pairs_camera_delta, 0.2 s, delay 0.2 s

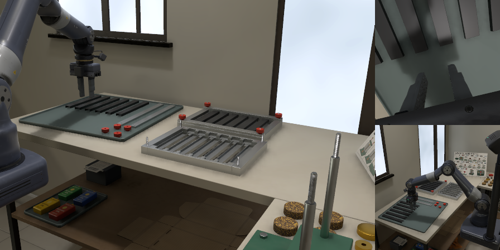R -390 -119 1511, -1 95 30, 91 13 -38, 35. Base. Camera 445, 1 -95 -31

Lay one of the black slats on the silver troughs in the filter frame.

position x=-71 y=-19 z=+63 rotation rx=+0.3 ry=-0.6 rz=-0.3
